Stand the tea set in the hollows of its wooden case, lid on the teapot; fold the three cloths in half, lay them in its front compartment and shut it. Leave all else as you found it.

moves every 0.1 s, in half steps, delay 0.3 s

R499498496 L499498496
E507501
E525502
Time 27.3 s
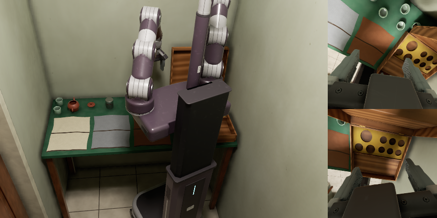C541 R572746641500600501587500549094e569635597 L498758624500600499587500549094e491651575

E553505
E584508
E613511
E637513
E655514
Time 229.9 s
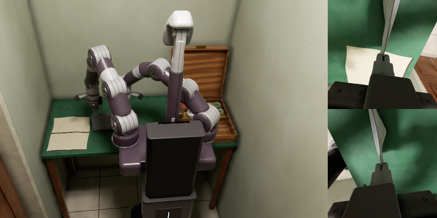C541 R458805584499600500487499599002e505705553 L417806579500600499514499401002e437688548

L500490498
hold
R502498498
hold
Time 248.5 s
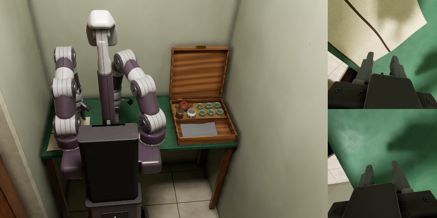C541 R444815581500600500486500599040e464696555 L393816574501600500567499574037e397693551

R447500490 L455498492500466502500
R445500490 L452498493500466500500
R445500490 L452500493500466500500
R443500492 L454500493500466502503
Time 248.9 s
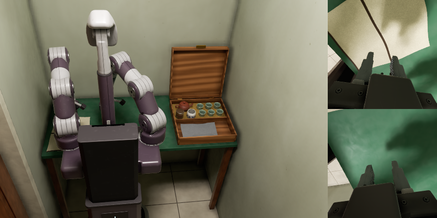C541 R432816580500600500486500599040e458699553 L383817573501600500547500588037e390693550

R441500492 L454498493500466502500
R439500491502502500500 L454498493500466502500
R439500491 L455500492500466500500
R437500491502500502500 L455500492500468500500
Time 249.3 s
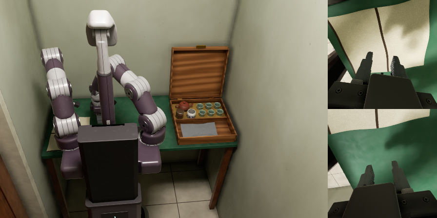C541 R420816578500600500486500599040e452702551 L373817572501600500523500597040e383694548

R443500490 L458498494500470502500
R451500491 L464498495500474502500
R467500493 L476498497500482502500
R478500497 L486498496500488500500
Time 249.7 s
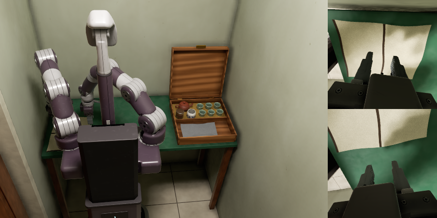C541 R406816577500600501487499599040e445707549 L363817571501600500499500600040e377695547

R490498499 L496498497
hold
hold
hold
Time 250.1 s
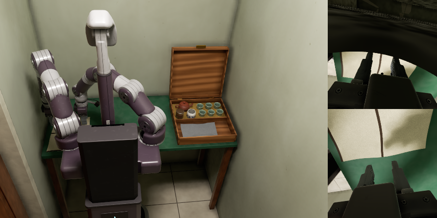C541 R400816576499600501487499599040e441710547 L358817571501600499487501599040e373696545

hold
hold
R507498497 L504498499
hold
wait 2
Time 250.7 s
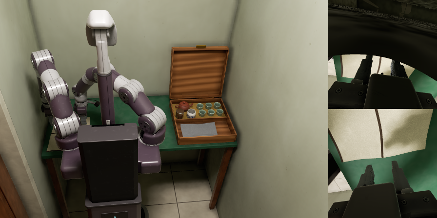C541 R399816576499600501487499599040e441711547 L358817571501600500487501599040e373696545

hold
R502504498 L502502498
R500512498 L502510498
R500524498 L500522498
R500532498 L498532500
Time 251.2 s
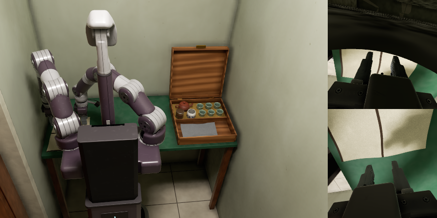C541 R400816576499600501487499599040e441710547 L358817571501600500487501599040e373696546

R498542498 L498542498
R498548498 L500548498
R498552498 L498550498502500502500
R498550498 L498548498
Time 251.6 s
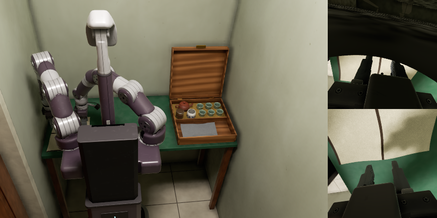C541 R400822575499600501487499599040e440714548 L358823571501600499487501599040e372700548

R498546498 L500544498
R498538498 L500538500
R500526498 L500526498
R500514498 L500514498
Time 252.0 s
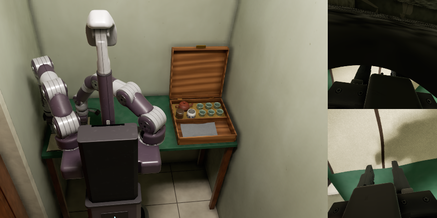C541 R399832575499600501487499599040e437723549 L357833571500600500487501599040e369709551

R502506498 L502506498
hold
L502498498
R502498498498500500500
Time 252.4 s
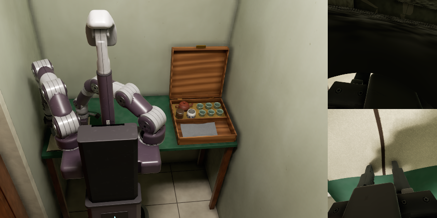C541 R398839575499600501487499599040e436728550 L357839571500600500487500599040e368714553

hold
hold
hold
R502500498 L502500498
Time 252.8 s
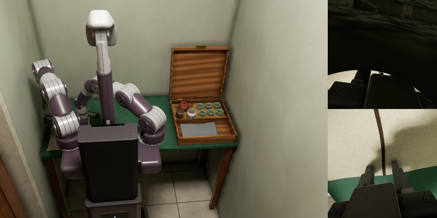C541 R398839575499600500487500599040e436728550 L357840571500600500487500599040e367715554

R502502498 L502502498
R500504498 L502502498
R500506500 L500502500
R502506498 L500502500
R502506498 L502502498
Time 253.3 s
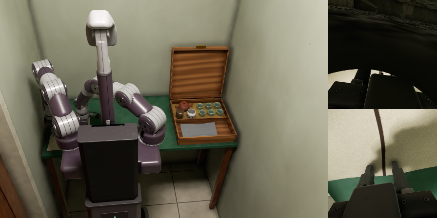C541 R398839575499600500487500599040e436729550 L357840571500600500487500599040e367715554

L502504498
R502504498500500500495 L502504500500500500495
L502504500
hold
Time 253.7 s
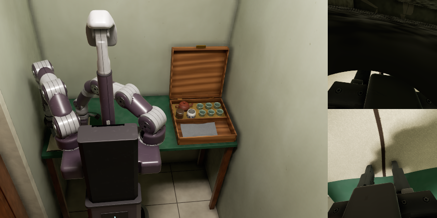C541 R398840575499600500487500599040e436730550 L357841571500600500487500599040e367716554

L500504500500500500497
R502504498500500500495 L500504500500500500494
hold
R502506498500500500494 L502502498500500500494
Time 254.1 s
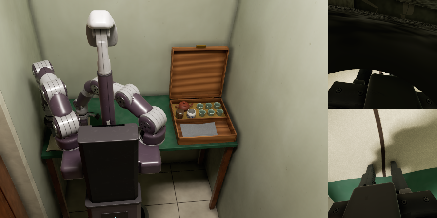C541 R398840575499600500487499599035e436730550 L357841571500600499487501599034e367716554

hold
R504504499500500502495 L502502498500500500495
hold
R504504499500500500495 L502502498500500500495
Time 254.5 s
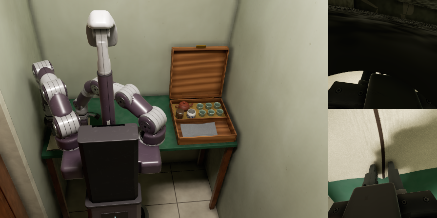C541 R398840575500600501487499599025e436730550 L357841571500600499487501599025e367716554

hold
R504504499500500500497 L502502498500500500497
hold
R503504496500500500495 L502504498500500500495
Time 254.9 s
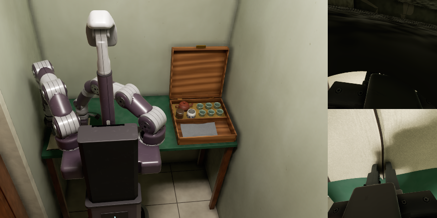C541 R398840575499600501487499599016e436730550 L357841571500600499487501599016e367716554

hold
R504504499500500500497 L502502498500500500497
hold
R504506499500500500497 L503502496500498500497
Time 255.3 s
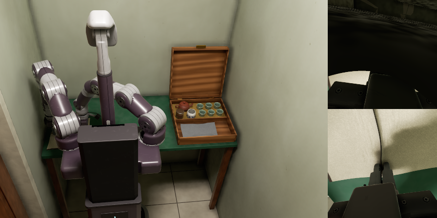C541 R398840575499600501487499599007e436730550 L357841571500600499487501599007e367716554

hold
R504504499 L503504496500500500500
hold
hold
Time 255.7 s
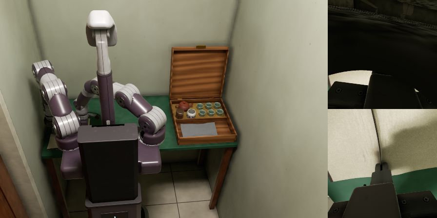C541 R398840575499600501487499599002e436730550 L357841571500600500486500599002e367716554

L503502496
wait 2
R504500499 L503498496
R504494499 L503492496
R504482499 L502480498
R504468499 L502466498
R505458497 L504458499
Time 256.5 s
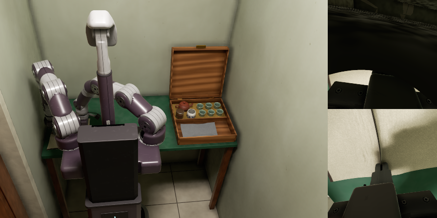C541 R398840575499600501487499599002e436729550 L357841571500600500487500599002e367716554

R503454496 L502454498
R502452498 L502452498
R502452500 L502452498
R504452501 L502452498
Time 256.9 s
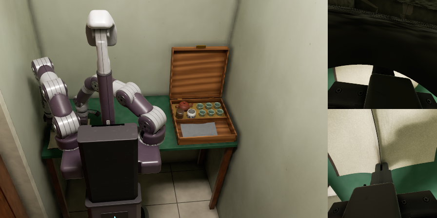C541 R399833575499600501487499599002e437724549 L357834571500600500486500599002e369711552

R504452499 L504452499
R504452499 L504452499
R504452499 L504452499
R504452499 L504452499
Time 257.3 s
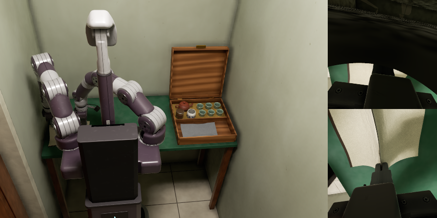C541 R399825575499600501487499599002e439717548 L357825571500600500487500599002e371703549

R506452499 L506452501
R508452499 L508452499
R510454499 L508454499
R510454499 L510454499
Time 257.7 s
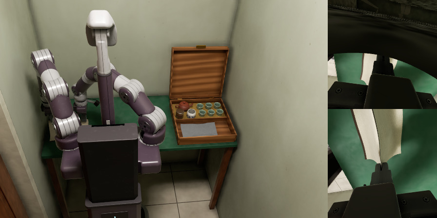C541 R399814575499600501487499599002e441710547 L358814571500600500487500599002e374695544

R512454502 L512454500
R512458502 L512458500
R512464500 L512464502
R508474499 L508474499
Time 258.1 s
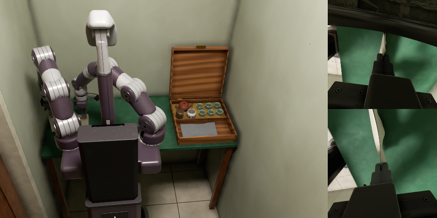C541 R401804576499600501487499599002e445703545 L360805571500600500486500599002e378688540

R506484499 L506484499
L504492499
R502496498
hold
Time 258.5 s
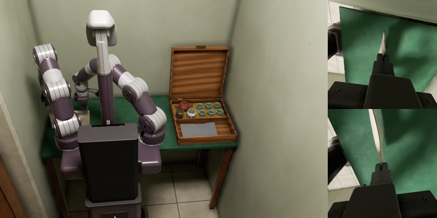C541 R403798576499600501487499599002e448698544 L361798571500600500487500599002e381684536

hold
hold
hold
hold
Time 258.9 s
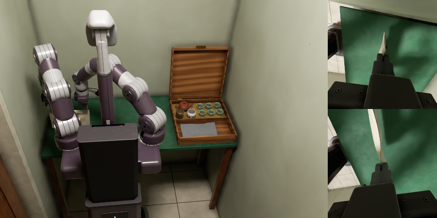C541 R403797576499600501487499599002e448697544 L362798571500600500487501599002e382683536

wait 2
B500494500
B500484500
B500471500
B500459499
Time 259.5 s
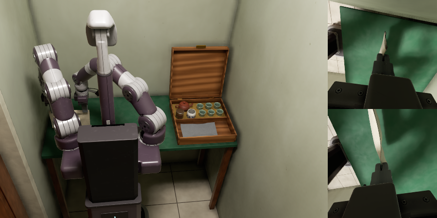C541 R403797576499600501487499599002e448697544 L362798571500600500487500599002e382683536

B500448499
B500441499
B500436499
B500434498
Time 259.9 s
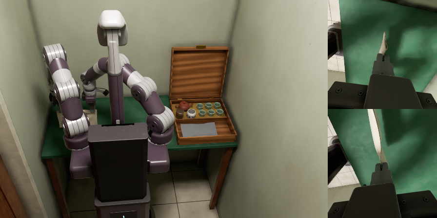C541 R413797577499600501487499599002e459697545 L372798573501600500487500599002e393683537

B500434499
B500438499
B500443499
B500451499
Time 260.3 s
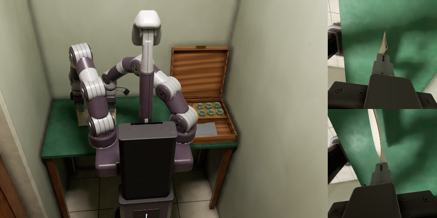C541 R443797582499600501488499599002e485697549 L402798577500600500487500599002e418683541

B500461499
L496500497 B500473499
B500486500
hold
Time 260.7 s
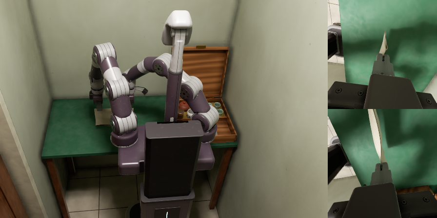C541 R467797585499600501488499599002e509698552 L425798580500600500487500599002e442683545

hold
hold
hold
hold
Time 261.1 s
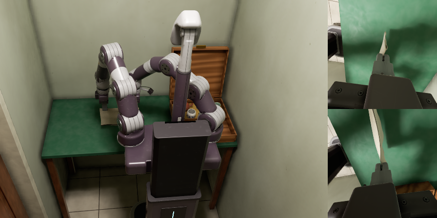C541 R472797585499600501488499599002e516698553 L430798581500600500487500599002e450683546

hold
hold
hold
hold
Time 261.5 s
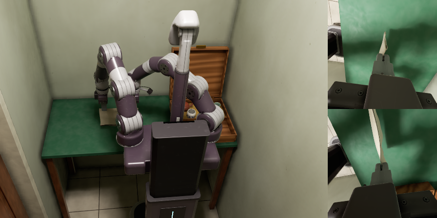C541 R471797585499600501488499599002e516697553 L430798581500600500487500599002e450683546

hold
hold
R512496498 L510496497
R521494497 L521494497
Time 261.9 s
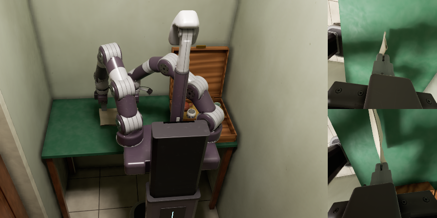C541 R471797585499600501488499599002e516698553 L430798581500600500487500599002e450683546

R539490497 L539490495
R555486495 L555486495
R572484493 L570484493
R578482492 L578482492
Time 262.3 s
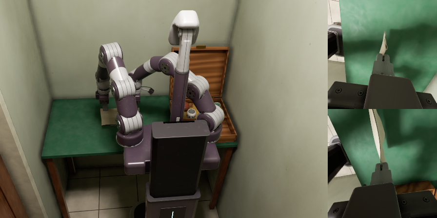C541 R474797585499600501488499599002e517696553 L433797581500600500487500599002e451683545

R582482493 L582482493
R582482493 L582482493
R581482495500498498500 L582482493
R581482495 L582482493
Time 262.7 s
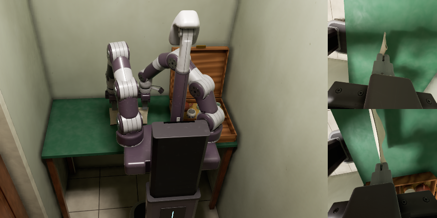C541 R488793584498600501488499599002e526689551 L447794580499600500487500599002e459679543

R582484493 L584482493500498498500
R584486493 L584484491
R584486493 L582486493
R582488493 L582488493
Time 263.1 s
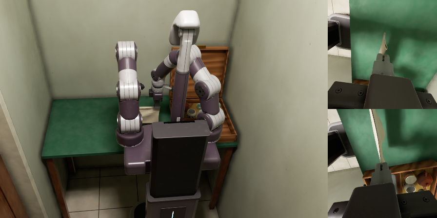C541 R505790583499600501487499599002e536682549 L463791578499600499487500599002e468676540

R582490493 L582490493
R582492493 L584492491
R582494493 L584494491
R582496491 L582496491
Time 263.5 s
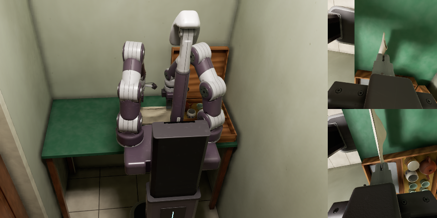C541 R522788582498600501487499599002e546677546 L480788577499600500487500599002e475674537

R582498491 L582498493
R582498493 L582498493501500496500
R582498493 L582498491
R582500491 L582500491
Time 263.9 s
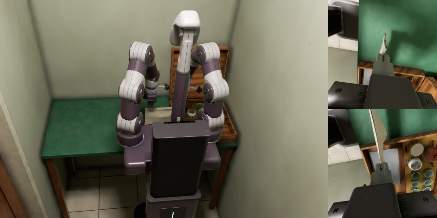C541 R539787581498600501487499599002e555674542 L497788575499600500487500599002e483674536

R582500491 L582500491
R580500493 L582500493
R580498493 L582498493
R582500493 L582498493
